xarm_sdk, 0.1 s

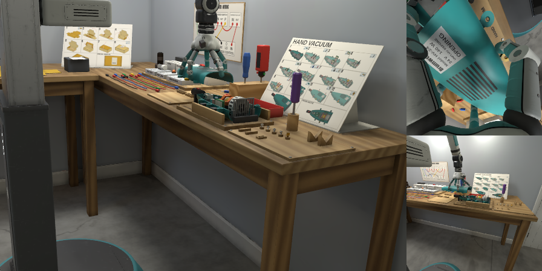R 531 -32 974, 0 0 -100, -2 100 0, 158, tips 0 -119 127, 66 -21 147, 57 78 143, -57 79 144, -68 -20 147. Base. Camera -216 -1405 1179, 46 84 -27, 88 -47 4
arm.set_servo_cartesian([531.1, -32.1, 973.9, 180.0, 0.1, -178.8])
arm.set_gripper_position(850)
arm.move_thumb(0.0, -118.7, 126.7)
arm.move_index(66.2, -20.6, 146.7)
arm.move_middle(56.7, 78.0, 143.0)
arm.move_ring(-57.2, 78.5, 143.9)
arm.move_little(-67.5, -20.2, 146.6)
base.move(0.0, 0.0, 0.0)

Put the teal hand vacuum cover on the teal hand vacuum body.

arm.set_servo_cartesian([536.0, -91.6, 978.7, 180.3, 0.2, -178.8])
arm.move_thumb(0.0, -118.6, 126.6)
arm.move_index(50.4, -19.6, 146.7)
arm.move_middle(43.6, 75.3, 146.6)
arm.move_ring(-42.6, 74.7, 148.4)
arm.move_little(-48.2, -16.3, 146.5)
